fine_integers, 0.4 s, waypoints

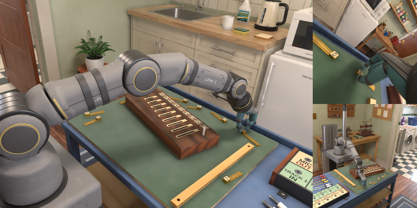R 696 -180 34, 0 -1 -100, 95 -30 0, 11, tips 13 23 104, 13 56 106, 5 37 62. Base. Camera -59 -483 540, 63 60 -49, 71 -70 5
69623,-17996,3401,25331,18498,-80,1126,1254,2257,10423,1292,5620,10557,513,3666,6230,0,0,0

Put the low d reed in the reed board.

69646,-17976,2751,25183,18682,-52,1110,1251,2248,10424,1281,5589,10475,506,3663,6162,1,-2,-2
